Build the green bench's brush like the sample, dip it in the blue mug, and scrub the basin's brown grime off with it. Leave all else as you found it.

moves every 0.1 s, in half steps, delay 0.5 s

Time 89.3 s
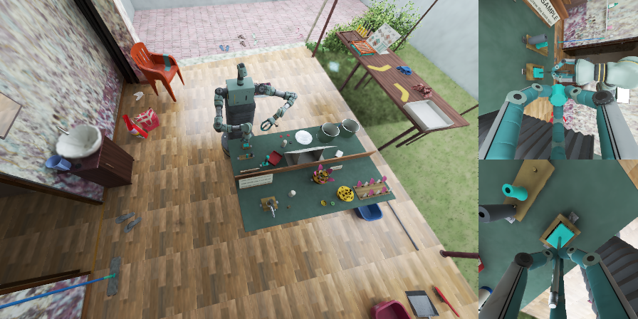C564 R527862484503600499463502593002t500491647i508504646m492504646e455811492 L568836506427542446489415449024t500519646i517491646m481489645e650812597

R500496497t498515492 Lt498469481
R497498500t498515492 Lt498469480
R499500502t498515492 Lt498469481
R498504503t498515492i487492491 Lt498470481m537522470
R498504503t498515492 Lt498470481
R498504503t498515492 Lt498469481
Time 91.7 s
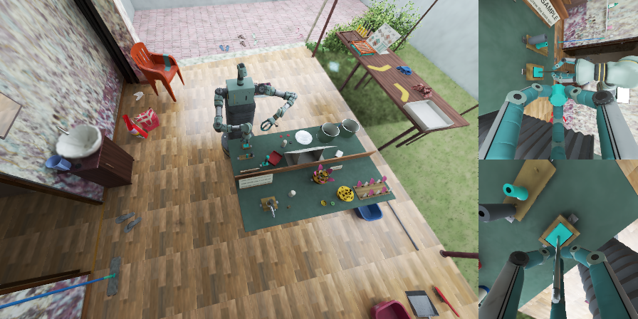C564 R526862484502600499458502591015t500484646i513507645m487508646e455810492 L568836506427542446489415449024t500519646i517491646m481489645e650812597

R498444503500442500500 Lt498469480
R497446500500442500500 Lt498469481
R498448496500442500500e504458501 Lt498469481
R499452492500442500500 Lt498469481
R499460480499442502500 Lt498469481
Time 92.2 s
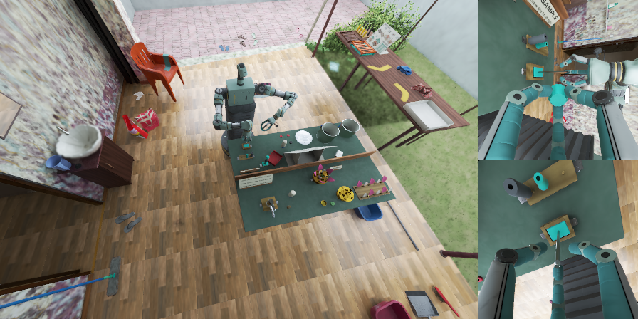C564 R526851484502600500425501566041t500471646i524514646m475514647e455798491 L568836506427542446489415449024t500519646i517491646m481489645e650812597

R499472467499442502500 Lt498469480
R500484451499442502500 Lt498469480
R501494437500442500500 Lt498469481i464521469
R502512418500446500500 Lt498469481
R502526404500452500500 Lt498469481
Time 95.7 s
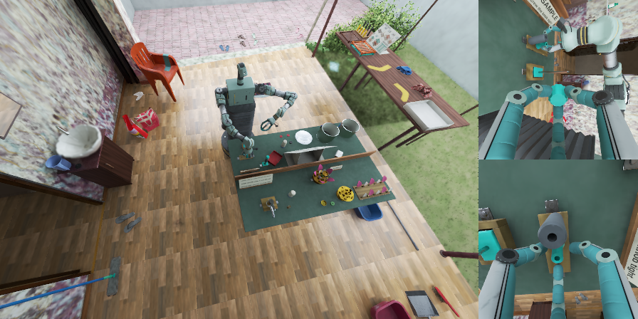C564 R529879450500600500459500409040t500472646i524514646m475514647e475803494 L568836506427542446489415449024t500519646i517490646m481489645e650811597

Rt500504500i496498500m504497500 Lt498469481
Rt500504500i496498500 Lt498469481
Rt500504500i496497500m504497500 Lt498469481
Rt500504500i496497500m504498500 Lt498469481
Rt500504500i496497500m504498500 Lt498469481
Rt500504500i496498500m505498500 Lt498469481i465522469
Rt500504500i496498500m504498500 Lt498469481
Rt500504500i496498500m504497500 Lt498469480m538522469
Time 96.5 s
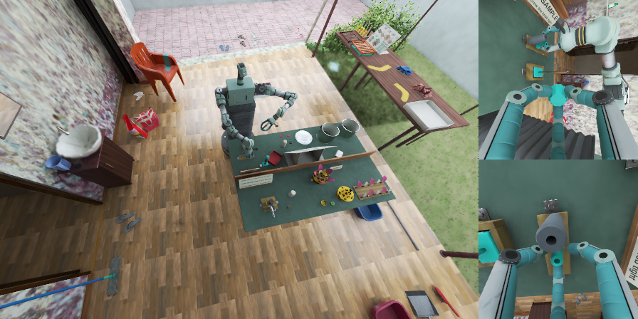C564 R529879450500600500459500409033t500476646i521513646m478512647e475804494 L568836506427542446489415449024t500519646i517490646m481489645e650811597

Rt500504500i496498500m504497500 Lt498469480
Rt500499500i495497500m501500500 Lt498469480
Rt500502499i497498498m504498498 Lt498469480
Rt500506497i493496496m508495496 Lt498469480
Rt500509496i492495494m510494494 Lt498469480
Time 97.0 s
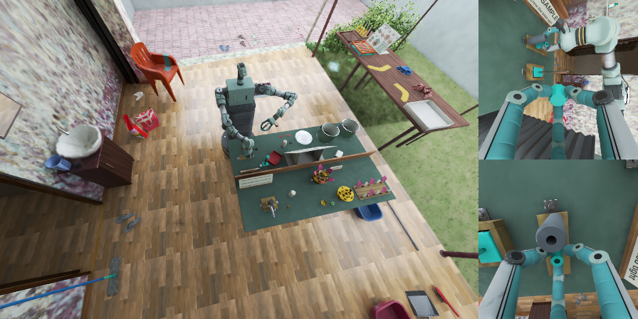C564 R529879450500600500459500409019t500483646i515509647m485509647e475804494 L568836506427542446489415449024t500519646i517491646m481489645e650811597

R498496503t500506497i493497496m508495496 Lt498469480
R498478503 Lt498469480
R498454503 Lt498469480
R496420502t500506498i493496497m508495496 Lt498469480
R495396504500504500500 Lt498469480
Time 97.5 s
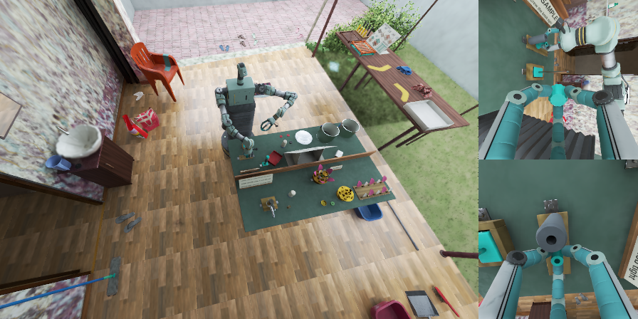C564 R529879450500600500459500409015t500484646i513507646m486508647e475804494 L568836506427542446489415449024t500519645i517491646m481489645e650811597

R495376511500516500500t500507497 Lt498469480
R495368521501532498500i492496496e481426496 Lt498469480i464521469
R495366528501546498500m509494495e478426499 Lt498469480
R494368533500554500500i492495496e480432503 Lt498469480
R494374540500558500500 Lt498469480m537522470
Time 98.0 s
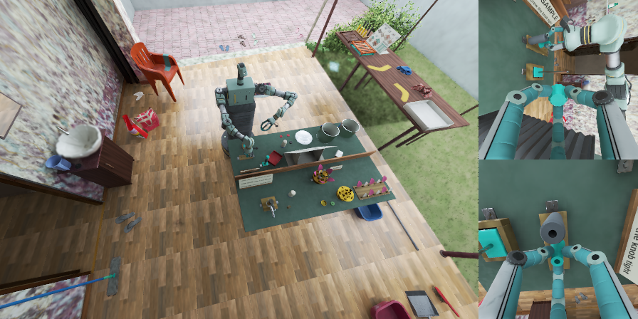C564 R529873450500600500459500409015t500484646i513507646m486508647e474799493 L568836506427542446489415449024t500519645i517491646m481489645e650811597

R493384551500558500500t500507497 Lt498469480
R492408570502554501500 Lt498469480
R488436590502550501500i491495495 Lt498469480
R488466604502542501500t500508496m510493494 Lt498469480
R487486606501536498500i490494495 Lt498469480
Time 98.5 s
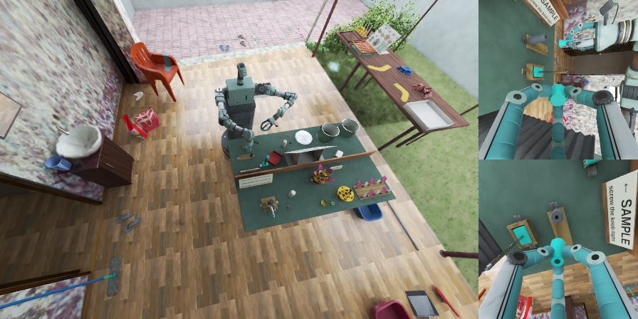C564 R529842455500600500434500425015t500484646i513507646m487508646e467779492 L568836506427542446489415449024t500519645i517491646m481489645e650811597

R489498592501528498500 Lt498469480
R491502572501520498500 Lt498469480
R493500544502512501500 Lt498469480
Lt498469480
Lt498469480
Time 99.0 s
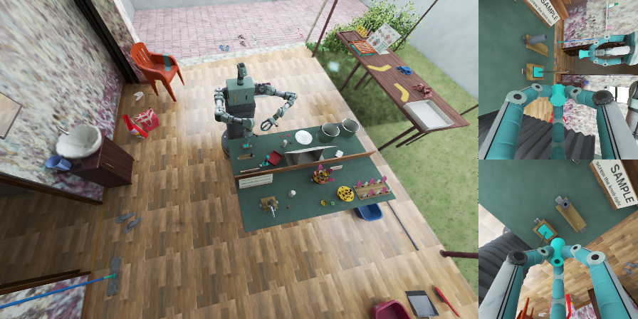C564 R527826472500600500411500455015t500484646i513507646m487508646e459771493 L568836506427542446489415449024t500519645i517490646m481489645e650811597

Lt498469480
Lt498469480
R497500500 Lt498469480
R497512500 Lt498469480
R498528499 Lt498469480
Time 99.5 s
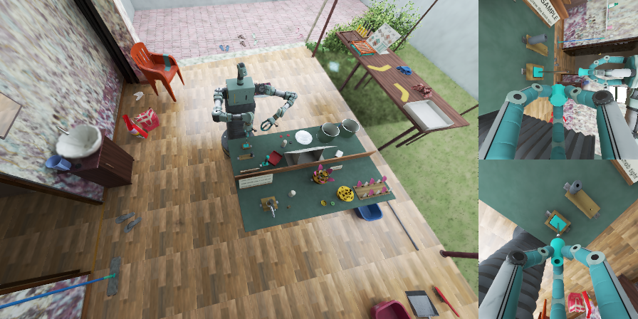C564 R526826484500600500406500466014t500484646i513507646m487508646e456772492 L568836506427542446489415449024t500519645i517490646m481489645e650811597

R498540499 Lt498469480
R498542499 Lt498469480
R499536502 Lt498469480
R498528503 Lt498469480
R498522503i491495495m509492494 Lt498469480
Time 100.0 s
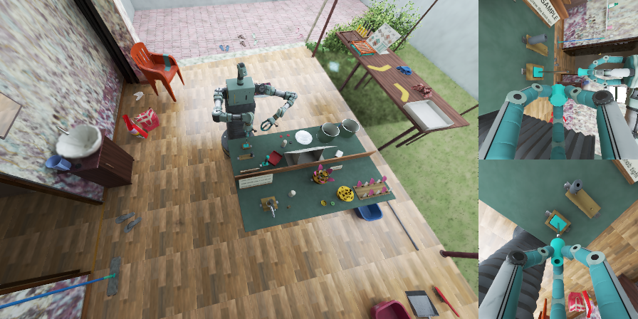C564 R526828484500600500406500466014t500484646i513507646m487508646e456774492 L568836506427542446489415449024t500519645i517490646m481489645e650811597

R496520502 Lt498469480
R496514502 Lt498469480
Lt498469480
Lt498469480
Lt498469480
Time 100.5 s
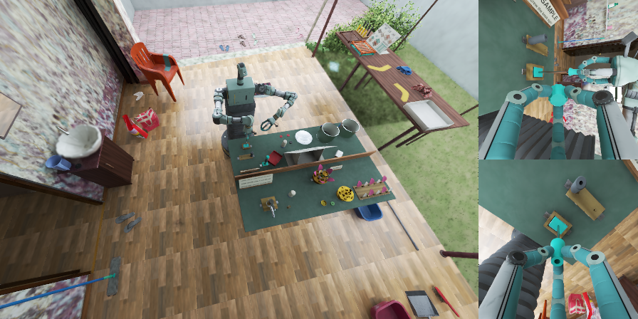C564 R526836484500600501406500466014t500484646i513507646m487508646e456779491 L568836506427542446489415449024t500519645i517490646m481489645e650811597

Lt498469480
R499498502 Lt498469480
R499516502 Lt498469480
R499536502498500499500 Lt498469480
R496554502495496497500 Lt498469480
R495558504489492492500 Lt498469480
R494560505478484487500 Lt498469480
R493562507467480481500 Lt498469480
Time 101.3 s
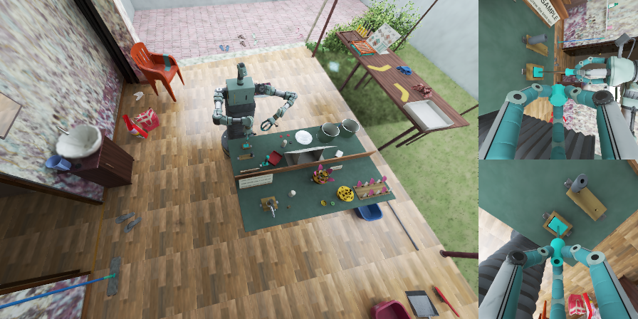C564 R526839484500600500406500466015t500484646i512507646m486507646e456781491 L568836506427542446489415449024t500519645i517490646m481489645e650811597

R493562507460474477500 Lt498469480
R493562507458472476500 Lt498469480
R495562507458472476500i491494495m509494496 Lt498469480
R495562507458472476500 Lt498469480
R495560507465476477500t500508497i492495495m506495498 Lt498469480
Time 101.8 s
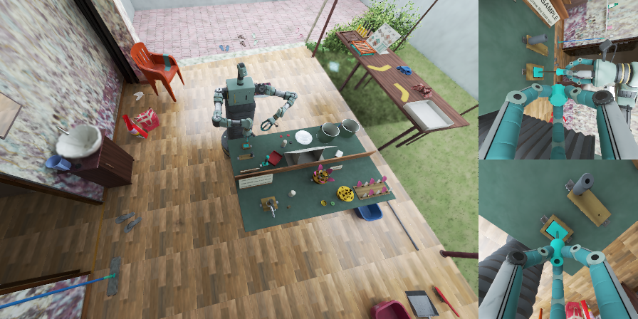C564 R526851484505600492408502460014t500484646i512507646m486507646e452790490 L568836506427542446489415448024t500519645i517490646m481489645e650811597

R495556504471480482500t500507498i493496496m504496499 Lt498469480
R496546502482488487500t500507497i492495495m505495498 Lt498469480i465521469
R500534500t500509496i490494494m506494497e495518504 Lt498469480
R500518500i489493493m507494496 Lt498469480
Ri488493493 Lt498469480
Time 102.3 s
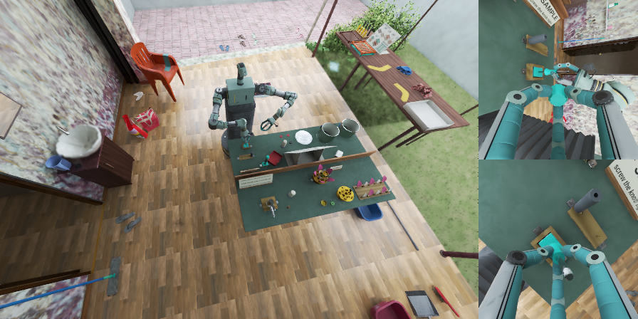C564 R526864484525591467418502443015t500483646i514507647m487507645e443800491 L568836506427542446489415449024t500519645i517490646m481489645e650811597

Lt498469480
Rt500510496m507493498 Lt498469480
Rm506493498 Lt498469480
Rt500508496i490495494m505494498 Lt498469480
R497500500t500503499i496498498m502498499 Lt498469480
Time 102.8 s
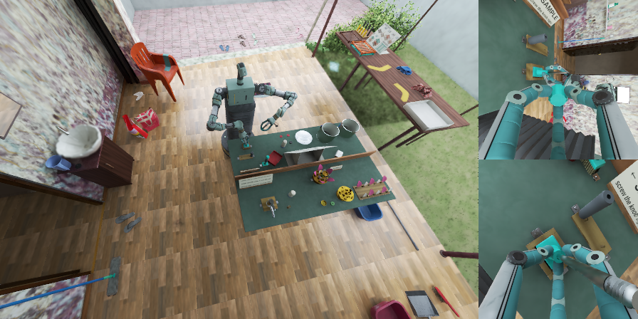C564 R526873484536584459424501435016t500483647i515507647m487508645e438808493 L568836506427542446489415449024t500519645i517490646m481489645e650811597

R498498503500500500500t500499500i501500500m500500499 Lt498469480
R498496503t500498500i502501500m498501500 Lt498469480
R498494503t500497500i503501500m497502500 Lt498469480
R499478502504508501500t500496500i503502500m495502501 Lt498469480
R500456500513520502500t500490500i510507499m488506501 Lt498469480
R501430498519532504500t500489500i510507499m489506501 Lt498469480
R501414498525542506500 Lt498469480
R501404498529546508500m496502501 Lt498469480
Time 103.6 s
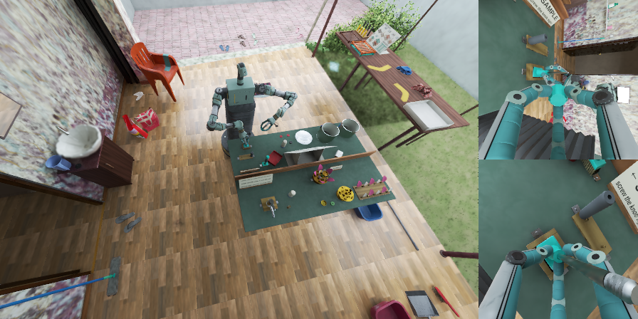C564 R526873485536584459424501435019t500482647i516508648m487508644e439807493 L568836506427542446489415449024t500519645i517490646m481489645e650811597

R501400498531548507500 Lt498469480
R502400497531548507500 Lt498469480
R503402495530548506500 Lt498469480
R506412485529548508500 Lt498469480
R511426474529548508500 Lt498469480
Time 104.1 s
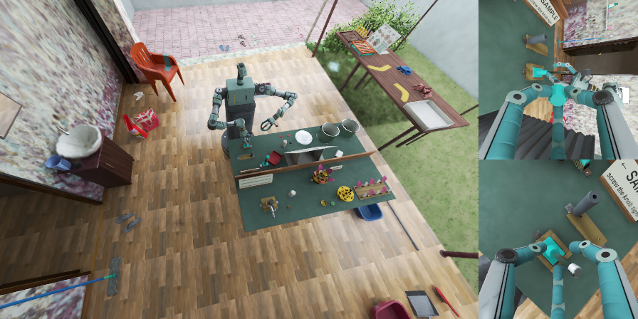C564 R526861484526590464412505452045t500469647i527515647m474515646e444797491 L568836506427542446489415449024t500519645i517490646m481489645e650811597

R520450451531548507500 Lt498469480
R531474429530546506500 Lt498469480
R537504409525540506500 Lt498469480
R540526401520532507500 Lt498469480
R538544404512522504500 Lt498469480
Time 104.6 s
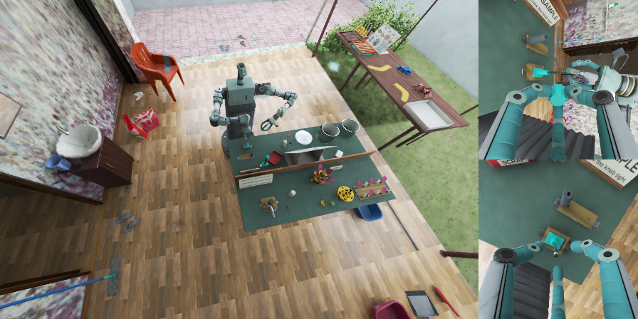C564 R527841483509597479401507489047t500469647i528515647m473515647e452782491 L568836506427542446489415449024t500519645i517490646m481489645e650811597

R534552414506512502500 Lt498469480
R526548432500506500500 Lt498469480
R517540451 Lt498469480
R507522473 Lt498469480
R501512488 Lt498469480
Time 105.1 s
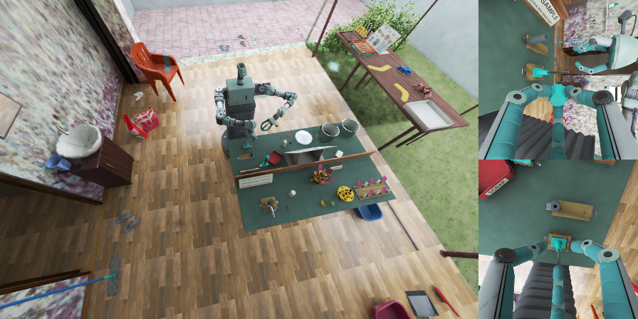C564 R535839466500600499402501521047t500469647i528515647m473515647e471782492 L568836506427542446489415448024t500519645i517490646m481489645e650811597

Lt498469480
R496498502 Lt498469480
Lt498469480
R496500502i499500500 Lt498469480
R499520502 Lt498469480
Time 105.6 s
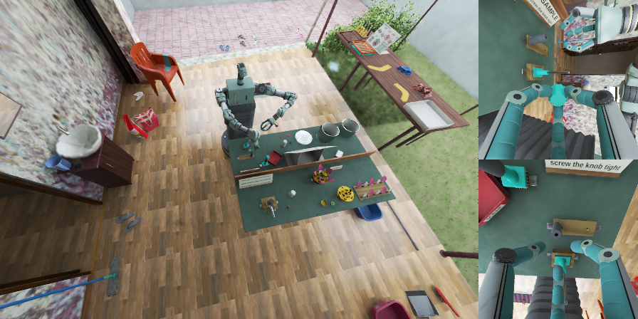C564 R540848453500600501403500525047t500469647i528515647m473515647e483788495 L568836506427542446489415449024t500519645i517490646m481489645e650811597

R502548501 Lt498469480
R503576502 Lt498469480
R503592500 Lt498469480
R502592501498500499500 Lt498469480
R499582502 Lt498469480
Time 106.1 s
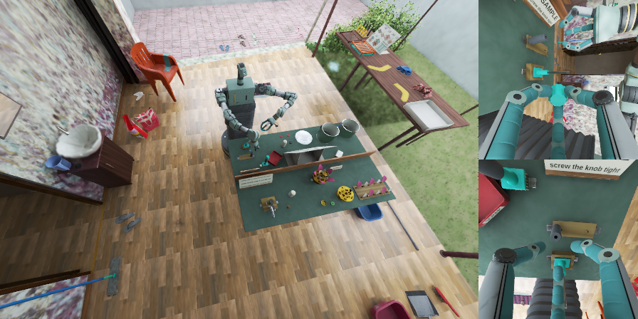C564 R540849453500600500403500525047t500469647i527516647m473515647e483788495 L568836506427542446489415449024t500519645i517490646m481489645e650811597

R498562503 Lt498469480
R496544502 Lt498469480
R497524505 Lt498469480
Lt498469480
Lt498469480
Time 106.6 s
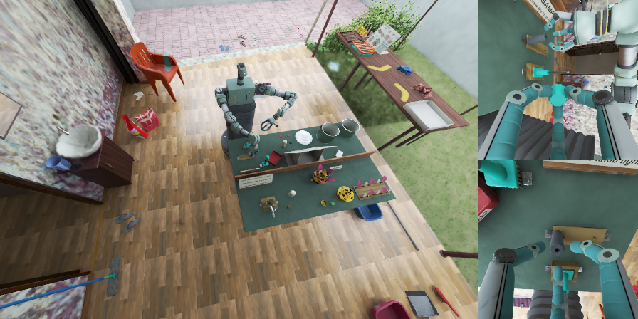C564 R541864452500600500403500525046t500469647i527515647m473515647e486798496 L568836506427542446489415448024t500519645i517490646m481489645e650811597

Lt498469480
R496496502 Lt498469480
Lt498469480
Lt498469480
Lt498469480
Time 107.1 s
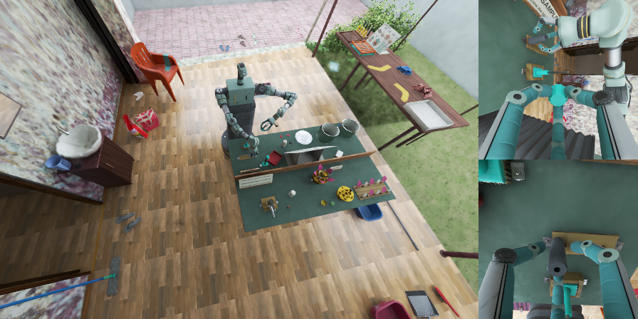C564 R541875452500600500403500525046t500469647i527515647m473515647e487804497 L568836506427542446489415449024t500519645i517490646m481489645e650811597

Lt498469480
R497496505 Lt498469480
Lt498469480
R497496505 Lt498469480
Lt498469480
Lt498469480
Lt498469480
Lt498469480
R497496505t500505500i495497500m504498500 Lt498469480
R495496507 Lt498469480
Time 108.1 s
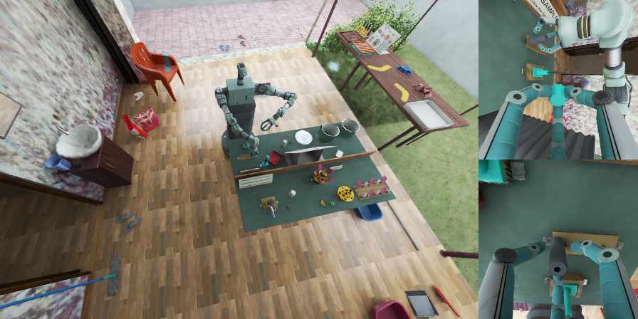C564 R541874452500600500403500525046t500469647i527515647m473515647e487804497 L568836506427542446489415449024t500519645i517490646m481489645e650811597

Rt500505500i495497500m504497500 Lt498469480
R495498507t500505500i495497500m504497500 Lt498469480
Rt500505500i495497500m504497500 Lt498469480
Rt500505500i495497500m505498500 Lt498469480
Rt500505500i495497500m505498500 Lt498469480
Rt500505500i495497500m505498500 Lt498469480
Rt500501499i498499499m501499499 Lt498469480
Rt500504498i494497497m505497497 Lt498469480
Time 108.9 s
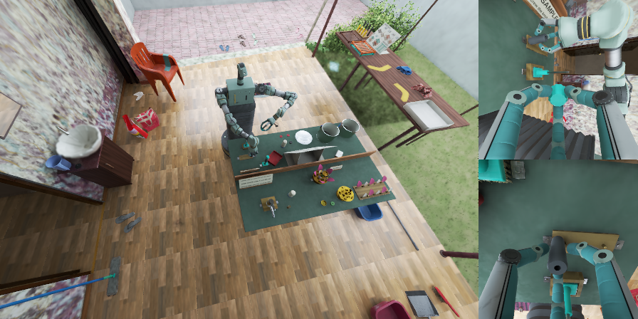C564 R541874453500600500403500525032t500476647i520512647m478512647e486804497 L568836506427542446489415449024t500519645i517490646m481489645e650811597

R496488502t500507496i490494494m509495495 Lt498469480
R496466502t500509496i488493494m512494495 Lt498469480
R497438505m511494495 Lt498469480
R497410505 Lt498469480
R494388508e490438493 Lt498469480
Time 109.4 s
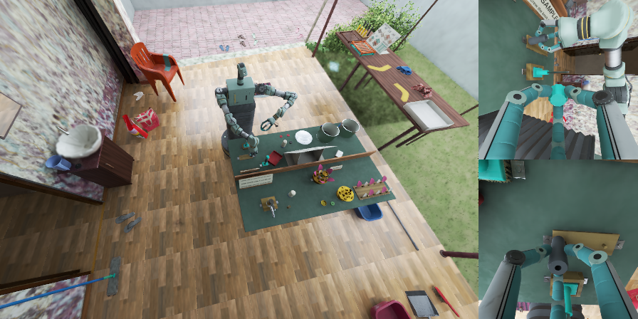C564 R541874453500600500403500525024t500480647i517510647m482510647e486804497 L568836506427542446489415449024t500519645i517490646m481489645e650811597

R491372513e489430492 Lt498469480
R487364522e477426494 Lt498469480
R485362528 Lt498469480
R480366535 Lt498469480
R478374545 Lt498469480
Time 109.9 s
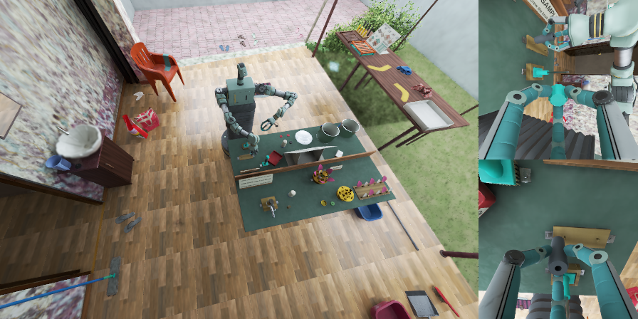C564 R541861453500600500403500525022t500481646i516509647m483510646e483795495 L568836506427542446489415449024t500519645i517490646m481489645e650811597

R470392560 Lt498469480
R463422577 Lt498469480
R454454590 Lt498469480
R450480595 Lt498469480
R454496590 Lt498469480
